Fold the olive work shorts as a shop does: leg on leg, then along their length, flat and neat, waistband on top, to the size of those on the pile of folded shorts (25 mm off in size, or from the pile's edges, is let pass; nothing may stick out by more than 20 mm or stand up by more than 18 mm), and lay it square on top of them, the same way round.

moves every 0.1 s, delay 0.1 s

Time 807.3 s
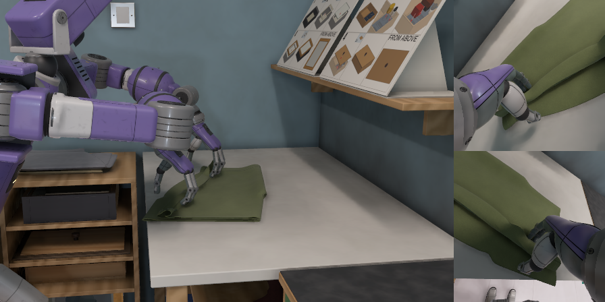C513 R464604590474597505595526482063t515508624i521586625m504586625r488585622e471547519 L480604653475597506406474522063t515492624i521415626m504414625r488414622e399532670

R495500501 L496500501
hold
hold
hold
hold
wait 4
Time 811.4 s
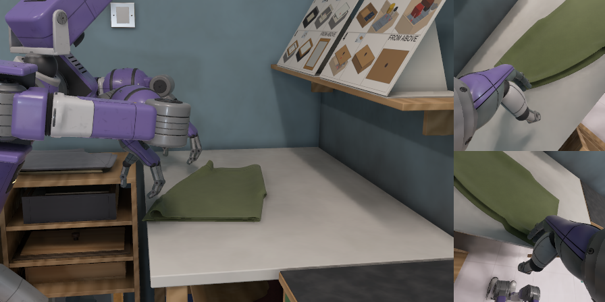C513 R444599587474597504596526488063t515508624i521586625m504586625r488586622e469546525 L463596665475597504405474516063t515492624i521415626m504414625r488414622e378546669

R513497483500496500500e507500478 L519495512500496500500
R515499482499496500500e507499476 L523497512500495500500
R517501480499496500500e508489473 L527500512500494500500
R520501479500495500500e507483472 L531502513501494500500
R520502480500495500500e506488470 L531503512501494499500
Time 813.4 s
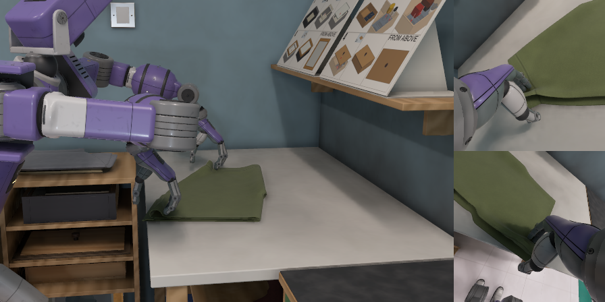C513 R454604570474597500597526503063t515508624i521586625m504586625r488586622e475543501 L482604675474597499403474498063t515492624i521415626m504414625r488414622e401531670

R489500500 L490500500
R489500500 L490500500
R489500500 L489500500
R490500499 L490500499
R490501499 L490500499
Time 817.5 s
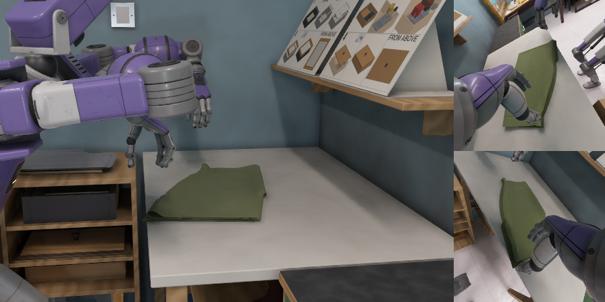C513 R452577570490599496576511564063t515508624i521586625m504586625r488586622e474525489 L474568666490599507465490593062t515492624i521415626m504415625r488414622e404524668

R506494500502492499500 L502490493498516499500
R507495500502491499500 L503491494498516499500
R507496501501491498500 L503492494499515499500
R507496501501492498500 L503492493499515499500
R507497500501493499500 L502493494498515500500
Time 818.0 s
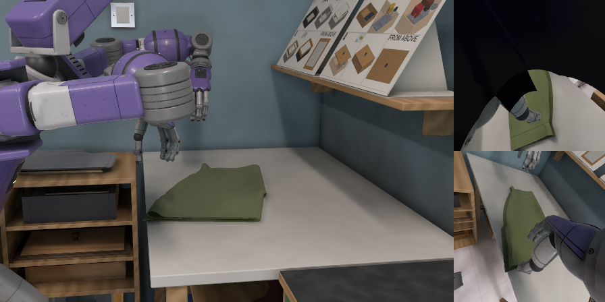C513 R456574570494600497565507576063t515508624i521586625m504586625r488586622e474525483 L475563662495600506494494600062t515492624i521415626m504415625r488414622e411520666

R507497500501493499500 L502494493498514500500
R507497500501492499500 L503495493498513499500
R507498500501493499500 L503495493498513499500
R507499500501493499500 L502495494499513499500
R506499501501493499500 L503496494499512499500
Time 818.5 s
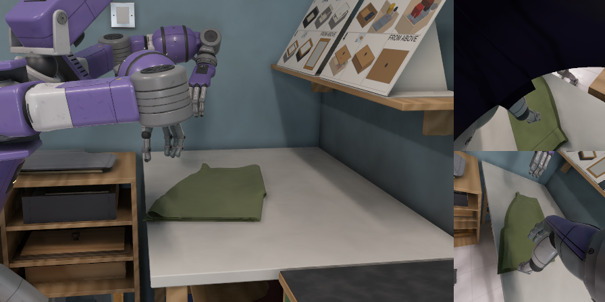C513 R460573570496600498554504584063t515508624i521586625m504586625r488586622e473527478 L477560658497600503520497598062t515492624i521415626m504415625r488414622e418517663

R506499501501494499500 L503497494499511500500
R507499500501495498500 L502498494499511500500
R506499500501495499500 L502498495499510499500
R505499500501495499500 L502498495499509499500
R505500500501495499500 L502498495499509500500
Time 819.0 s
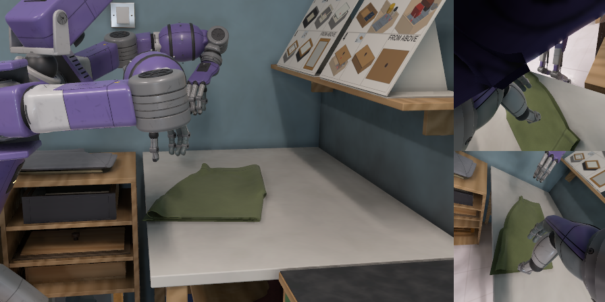C513 R463572570499600499544501590063t515508624i521586625m504586625r488586622e472528475 L478558655499600502541499591062t515492624i521415626m504415625r488414622e422515660

R505500500501496499500 L502499496499508500500
hold
L500500499
hold
hold
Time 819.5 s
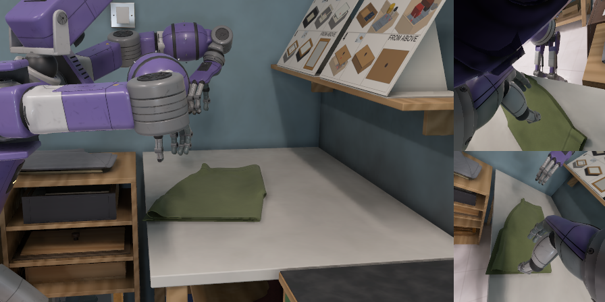C513 R465572570500600500539500592063t515508624i521586625m504586625r488586622e472529474 L479557653500600500550500586062t515492624i521415626m504415625r488414622e425515659

hold
B503504502
B507510505
B511517509
B515523512
B518528514
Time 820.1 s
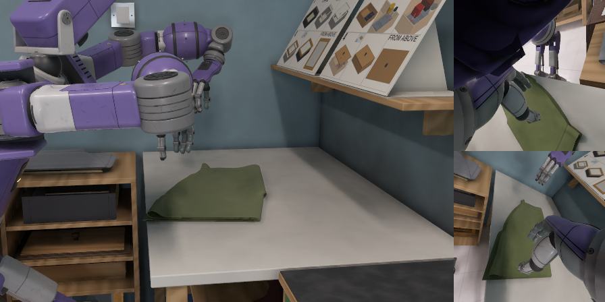C513 R467572576500600500537499593063t515508624i521586625m504586625r488586622e475529479 L480557659500600501549499587062t515492624i521415626m504415625r488414622e425515664

B520531516
B521533517
B521533517
B520533517
B518528515
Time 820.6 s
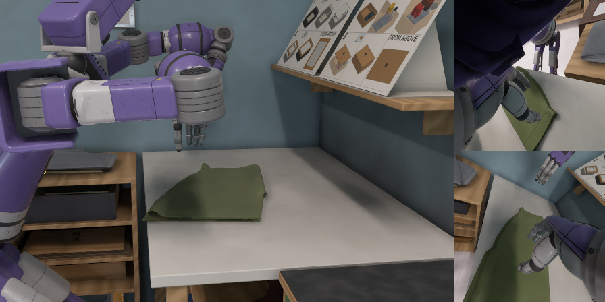C513 R474572600500600500532500595063t515508624i521586625m504586625r488586622e488529504 L482557683500600500543500590062t515492624i521415626m504415625r488414622e427515685

B515524512
B512518509
B508512506
B503505503
hold
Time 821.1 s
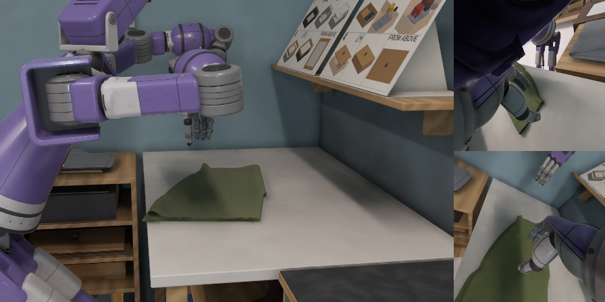C513 R478572617500600500527500596063t515508624i521586625m504586625r488586622e496529522 L482558701500600500540500592062t515492624i521415626m504415625r488414622e428515700

hold
R500500500
hold
hold
hold
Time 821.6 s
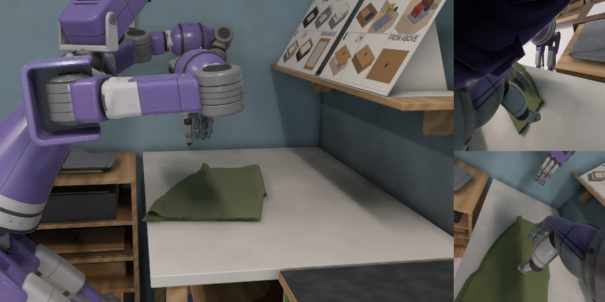C513 R478572617500600500527500596063t515508624i521586625m504586625r488586622e496529522 L482557701500600500539500592062t515492624i521415626m504415625r488414622e427515700

L499501495500498500500t500498500i500502500m500502500r500502500
L498503489500496500500t500495500i500504500m500505500r500505500
L497505485500495500500i500504500
L496506483500494500500t500496500i500505500m500505500r500505500
L496506481499493500500t500496500i500502500m500501500
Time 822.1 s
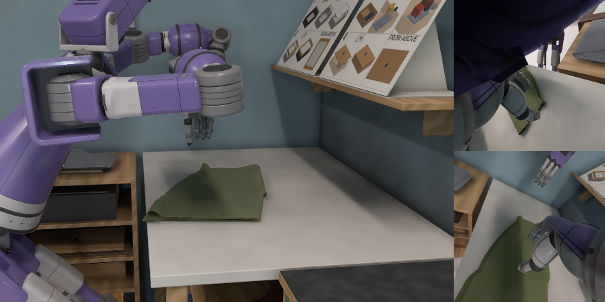C513 R478572617500600500527500596063t515508624i521586625m504586625r488586622e496529522 L481559697500600501535499594055t515488624i521418626m504419625r488418622e424515701

L496506479499493500500t501483498i500509499m500505499
L496506478500493500500t500498500i500502500m500501500
L495507478500492500500t500503500i500499500
L495507477499492500500
L495507478499492499500i500498500
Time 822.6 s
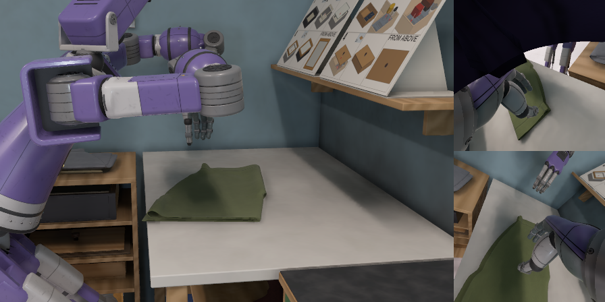C513 R478572617500600500527500596063t515508624i521586625m504586625r488586622e496529522 L479562685500600501522499598044t515482624i521423625m504422625r488421622e416518704

L495507478499492499500
L496506479499493500500
L497505480499493500500
L497505483500493500500
L496505486500495500500
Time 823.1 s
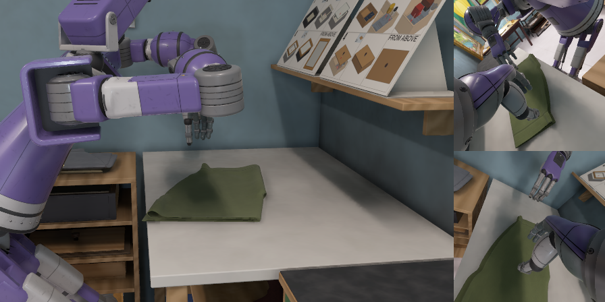C513 R478572617500600500527500596063t515508624i521586625m504586625r488586622e496529522 L476566673500600500507500600049t515485624i521421625m504422625r488421622e410520706

L497504487499496500500
hold
L499501498
L500500500
hold
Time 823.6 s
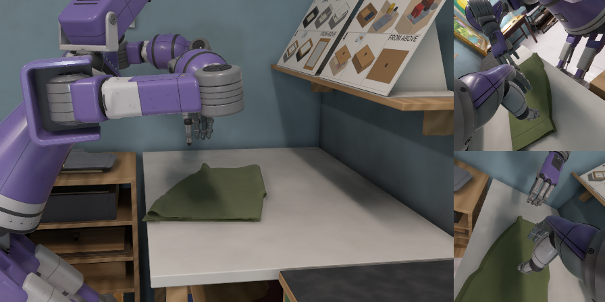C513 R478572617500600500527500596063t515508624i521586625m504586625r488586622e496529522 L475567668500600500501500600049t515485624i521421625m504422625r488421622e408522706

L500500500
hold
L499500501500499500500
L499499503
L499499505501498500500
L498500506501498500500
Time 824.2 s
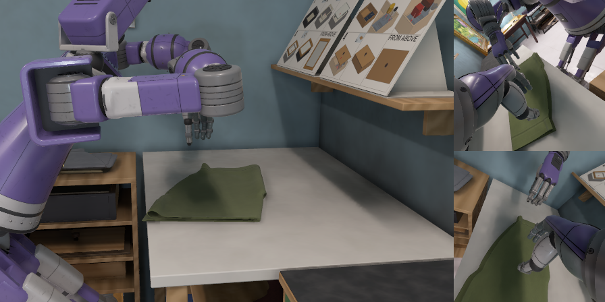C513 R478572617500600500527500596063t515508624i521586625m504586625r488586622e496529522 L475567669500600500500500600049t515485624i521421625m504422625r488421622e407522706

L497500507500498500500e493497500
L497499508500497499500e492497500
L497498509500496499500e491498500
L495500510500496500500e492499500
L495500511500496500500e491500500
